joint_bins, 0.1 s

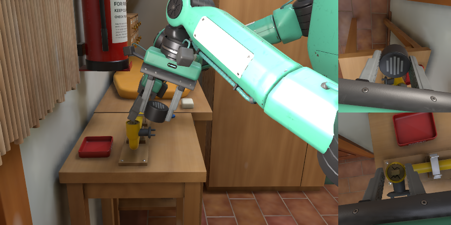R joints 62 31 -64 104 -140 95 70, 659 -143 141, 48 -8 -87, -18 -98 -1, 36. L joints 70 23 -61 101 -120 100 139, 627 49 212, 30 -11 -95, 91 -27 32, 45. Torso joints 635. Base. Camera 732 661 428, -20 -92 -33, -98 21 1

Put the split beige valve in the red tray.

128 128 128 128 128 128 128 83 128 128 128 128 128 128 128 83 128 128 128 128
